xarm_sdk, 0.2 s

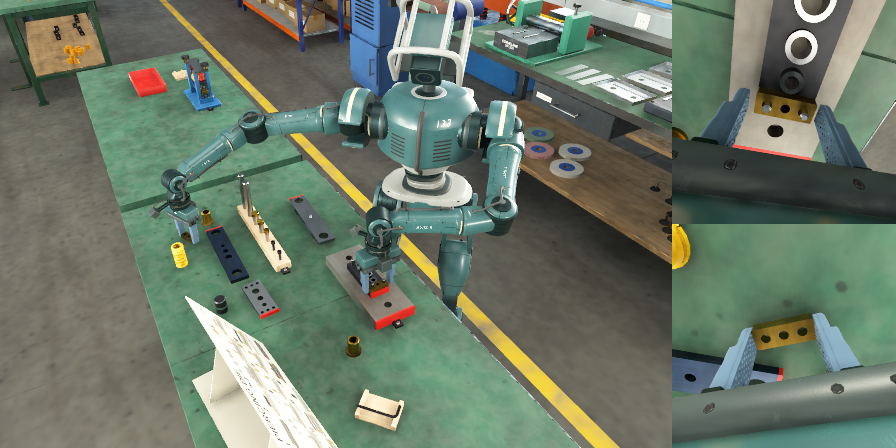R 373 -690 21, 1 1 -100, -34 -94 -1, 56. L 469 -38 67, 0 0 -100, -71 70 0, 66. Base. Camera 1486 212 1067, -75 -27 -61, -31 95 -4
right.set_servo_cartesian([372.7, -690.3, 21.0, -179.4, -0.2, -19.8])
right.set_gripper_position(430)
left.set_servo_cartesian([469.3, -37.8, 67.2, -180.0, -0.1, -134.5])
left.set_gripper_position(507)
base.move(0.0, 0.0, 0.0)

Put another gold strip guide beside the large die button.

right.set_servo_cartesian([372.7, -690.3, 62.0, -179.5, -0.2, -19.9])
right.set_gripper_position(354)
left.set_servo_cartesian([469.3, -37.8, 100.2, -180.0, -0.1, -134.5])
base.move(-0.1, 0.0, 0.0)
